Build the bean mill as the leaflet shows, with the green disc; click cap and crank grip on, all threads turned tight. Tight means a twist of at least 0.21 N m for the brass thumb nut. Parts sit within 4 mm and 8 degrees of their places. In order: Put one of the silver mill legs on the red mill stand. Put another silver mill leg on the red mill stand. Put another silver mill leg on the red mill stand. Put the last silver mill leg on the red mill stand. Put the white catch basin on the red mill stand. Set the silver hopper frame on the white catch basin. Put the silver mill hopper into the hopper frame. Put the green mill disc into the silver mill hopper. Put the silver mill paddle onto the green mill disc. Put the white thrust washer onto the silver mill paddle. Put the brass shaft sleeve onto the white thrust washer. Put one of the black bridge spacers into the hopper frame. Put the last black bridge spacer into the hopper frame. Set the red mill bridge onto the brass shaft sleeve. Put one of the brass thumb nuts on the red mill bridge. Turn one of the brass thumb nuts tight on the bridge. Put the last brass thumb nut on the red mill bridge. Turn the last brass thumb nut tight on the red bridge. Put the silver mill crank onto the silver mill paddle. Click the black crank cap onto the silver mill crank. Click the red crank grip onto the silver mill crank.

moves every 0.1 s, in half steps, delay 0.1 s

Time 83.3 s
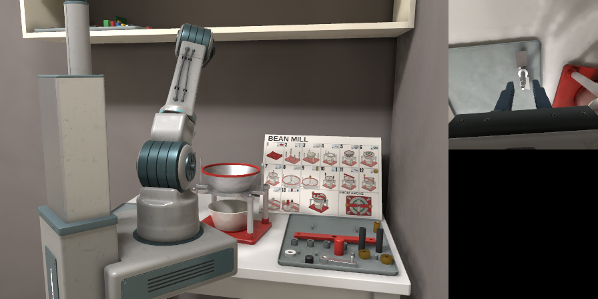C510 R461597616500600500598500478032e479476555

R500546500
R500526500
R501510498
hold
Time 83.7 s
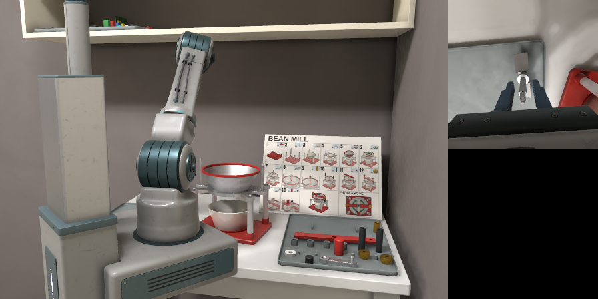C510 R461604616500600500598500478032e478480560

hold
hold
R500500500500500500467
hold
hold
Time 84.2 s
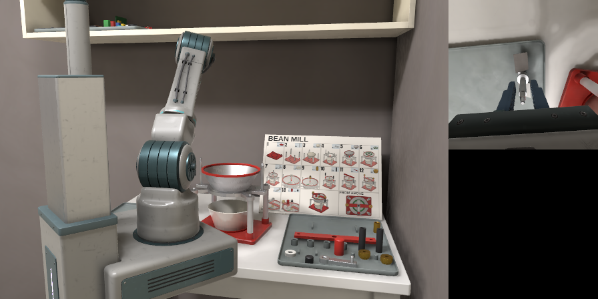C510 R461605616500600500598500478013e478480560

hold
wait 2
R500476500
R502448496
R510416490
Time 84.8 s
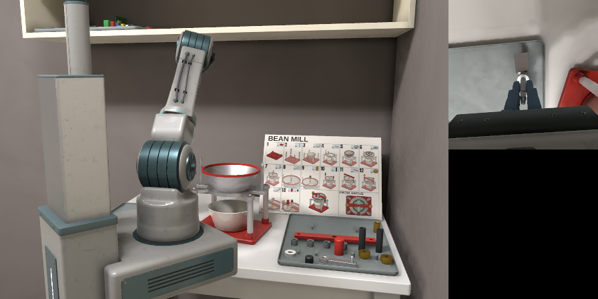C510 R460602617500600500598500478011e478480560

R522400480500504500500
R530392473500506500500
R533390468500506500500
R536392467500506500500
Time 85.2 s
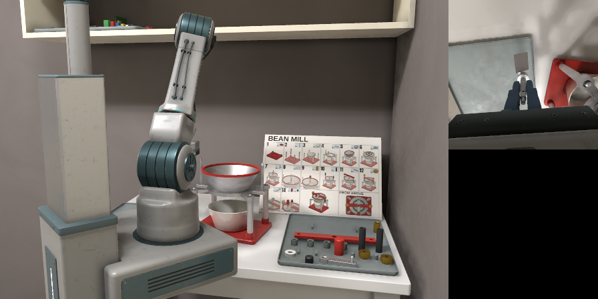C510 R465582612500600501597500475011e479469547

R539392469497508501500
R543394466497508501500
R543396466498508499500
R547398464500506500500
